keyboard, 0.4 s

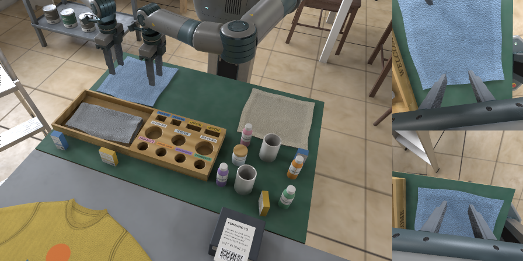R -314 773 1009, 0 100 -2, 36 2 93, 56. L -146 773 944, -1 100 -2, 36 2 93, 56. Camera 1579, 1 76 65, 100 -2 0

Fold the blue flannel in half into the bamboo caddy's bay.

R> d1 f18 w2 L> d1 f17 w3 i1
